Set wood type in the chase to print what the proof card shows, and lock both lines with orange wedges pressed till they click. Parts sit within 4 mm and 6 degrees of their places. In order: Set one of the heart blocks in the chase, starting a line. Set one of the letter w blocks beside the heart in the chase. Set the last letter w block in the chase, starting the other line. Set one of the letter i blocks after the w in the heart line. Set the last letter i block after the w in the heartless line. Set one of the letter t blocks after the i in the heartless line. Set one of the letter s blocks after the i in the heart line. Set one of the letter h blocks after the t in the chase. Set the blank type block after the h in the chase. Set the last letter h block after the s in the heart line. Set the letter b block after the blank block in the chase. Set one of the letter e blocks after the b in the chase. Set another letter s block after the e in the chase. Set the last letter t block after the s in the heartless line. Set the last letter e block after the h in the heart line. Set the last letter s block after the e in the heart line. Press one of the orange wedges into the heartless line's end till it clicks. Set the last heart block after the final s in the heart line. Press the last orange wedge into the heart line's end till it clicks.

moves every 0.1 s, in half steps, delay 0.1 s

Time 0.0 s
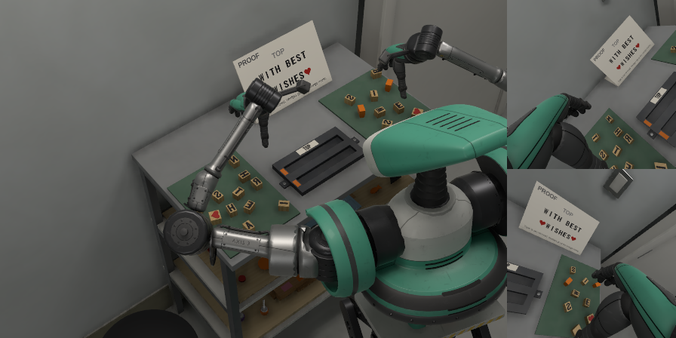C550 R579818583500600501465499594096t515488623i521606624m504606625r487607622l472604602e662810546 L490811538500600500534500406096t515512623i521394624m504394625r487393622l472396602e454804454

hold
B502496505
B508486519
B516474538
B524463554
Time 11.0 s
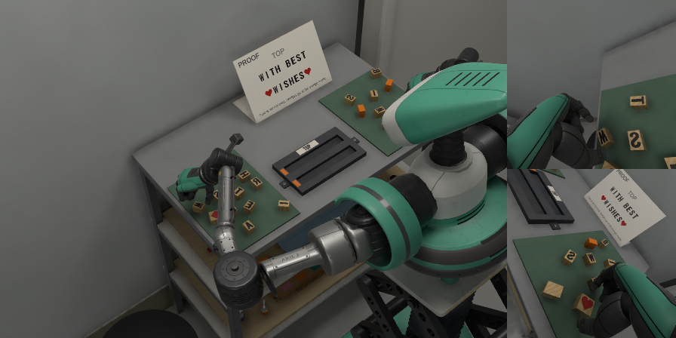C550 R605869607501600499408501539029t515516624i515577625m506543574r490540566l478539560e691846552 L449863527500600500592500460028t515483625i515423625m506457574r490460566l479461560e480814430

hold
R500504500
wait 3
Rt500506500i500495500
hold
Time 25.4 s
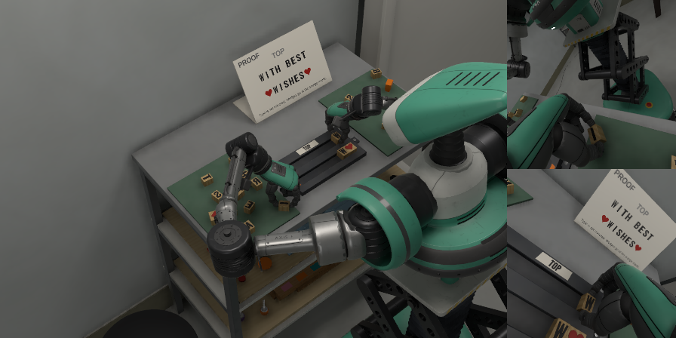C550 R545870585500600499439501579013t516526624i515564625m507545563r490542556l478542551e639853578 L506871525500600500401500513014t515474625i515433626m506457574r490459566l479461560e476814450

Lt500495499i500505499m500500499l500500499
L500500500t500490497i501510497m500500497r500500497l501500498
Lt501485496i502514496l501500497
Lt501486496i502514496m500500497r500500497
Lt501485496i502515496m500500497r500500497l501499497
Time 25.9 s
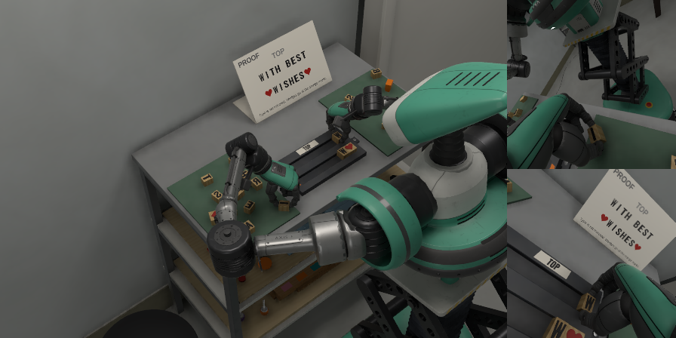C550 R545870586500600499439501579013t516526624i515564625m507545563r490542556l478542551e639853578 L506871525500600500401500513012t515473624i515435625m507457571r490459563l479461557e476814450

Lm500500497r500500497
Rt500507498i501492498 L500494500m500500497r500500497l500500498
Rt500501500i500499500 L500486500m500500497r500500497l500500498
R502500500t500499500i500501500 L500472500
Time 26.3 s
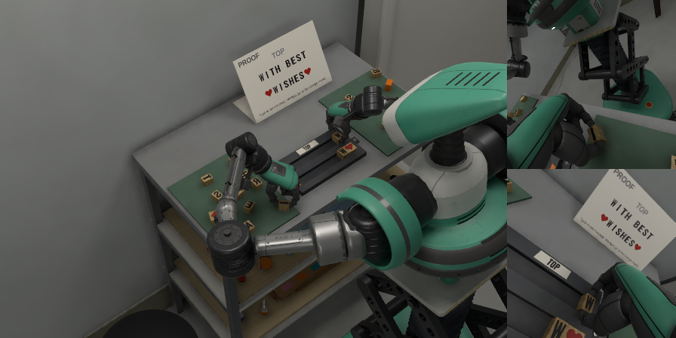C550 R545870586500600499439501579014t516525624i515564626m507545563r490542556l478542551e639853578 L506870525500600500401500513012t515473624i515435626m507457567r490460560l479461554e476814450

Rt500499500i500502500 L502458500m500500497r500499497l500499498
Rt500498500i500502500 L506456505500504500500
R500496500t500498500i500503500 L514466516500508500500
R500486500t500493500i500509500m500499504r500500503l501498502 L530480534500518500500m500499498r499499499l500499499e498492552
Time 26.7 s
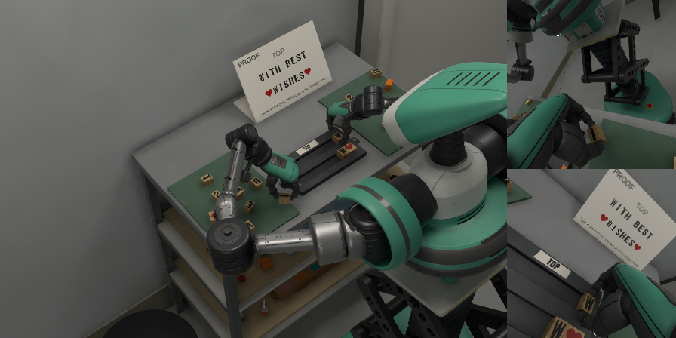C550 R545870586500600499439501579018t515523625i515567626m507545563r490542556l478542551e639853578 L507862526500600500401500515012t515473624i515435626m507457564r490459557l479460552e476812451

R500468500t500493500i500510500m500498507r500499504l500499502 L548484554500530500500e502496587
R507462511500502500500m499498507r500498507l500499504 L561486567500538500500e509498610
R519466526500510500500m499500506r500500504l500499503 L568488572500540500500e519500617
R540476555500522500500m500501504r500500504l501498505 L568494572500540500500e529500616
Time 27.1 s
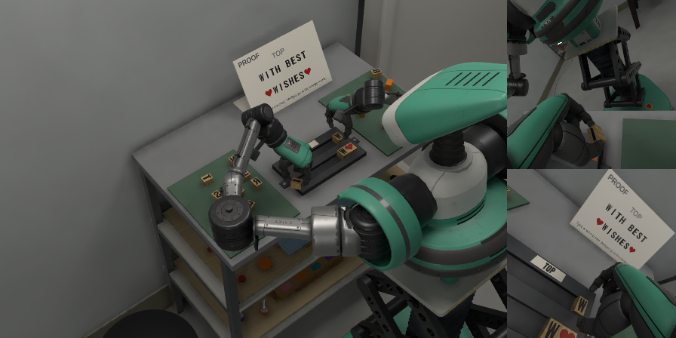C550 R548863589500600499442500582029t515516624i515577626m506543572r490541562l478540555e639851580 L520859540500600500409500541012t515473624i515435626m507456563r490458556l478459551e477812471

R563480586500534500500m500501503 L568496572500540500500e539500615
R580486610500544498500r500500502l501499503 L566500572500540500500e549500612
R587494619500548498500r500500502 L566504572502542500500e558500607
R585502617500548500500l500500501 L566508570502540500500e567500602
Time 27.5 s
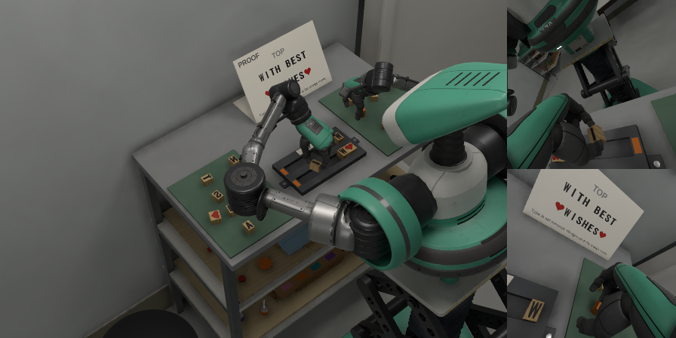C550 R561860608500600499465501594029t515516624i515577626m506544574r490541565l479539559e648848582 L532859553500600500422500562012t515473624i515435626m507456563r490458556l478459551e487812494

R582510612502546500500r500499501 L565512568502538500500e574500595
R570514595502538500500 L554514557502532500500
R549518566502526498500 L538514541502524500500
R526514537500516498500 L520512520500514500500
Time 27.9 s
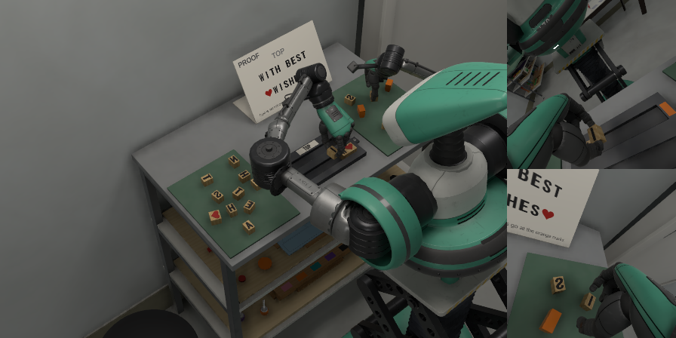C550 R575863627500600499491501600029t515516624i515577626m506544574r490540566l478539559e655845581 L543862565500600500438500578012t515473624i515435626m507456563r490458556l478459551e500812510

R509508513 L507506507
R502502502
R500500498502500500500
hold
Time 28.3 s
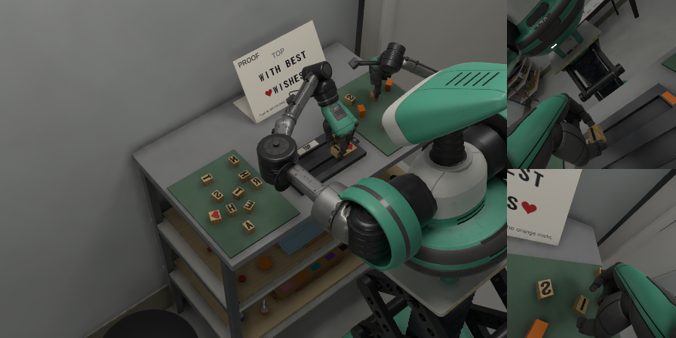C550 R576864629500600499494501600029t515516624i515577626m506544574r490540566l478539559e655845581 L544863566500600500440501580012t515473624i515435626m507456563r490458556l478459551e502813511

hold
R500508502t500503500i500497500 L498510500
R500518504t500505500i500494500 L496520500
R500526504t500505500i500494500 L498526500
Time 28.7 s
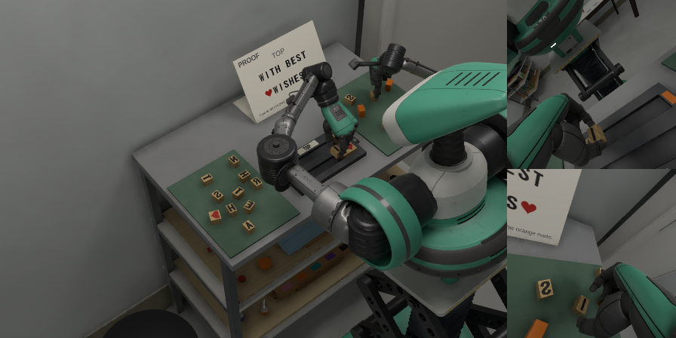C550 R576866629500600500494501600026t515519625i515575626m506544574r490540566l478539559e656846581 L543865566500600500440500580012t515473624i515435626m507456563r490458556l478459551e502814511

R500524502t500505500i500494500 L500522500
R500518500t500504500i500494500 L502518502
R500510500t500504500i500494500 L502516502
R500504500t499504500i500494500 L504512502
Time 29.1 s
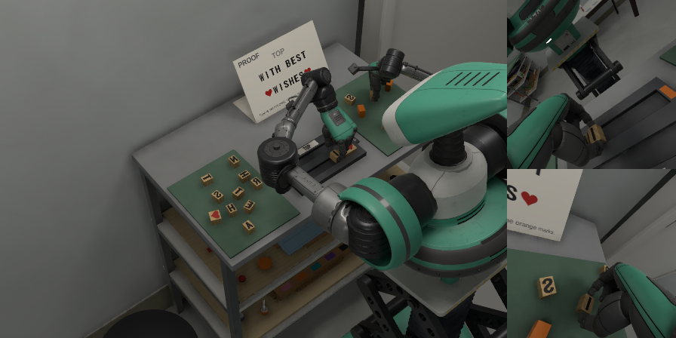C550 R576870629500600500494500600017t516524625i515567626m506544574r490540566l478539559e656847580 L543869566500600500440501580012t515472624i515435626m507456563r490458556l478459551e503816511

Rt499505500i500494500 L506510505
Rt500501499i500497499 L507504505
Rt501506498i501492497m500500499r500500499
Rt501512497i502487496m500500497r500500497l501501498 L502498502
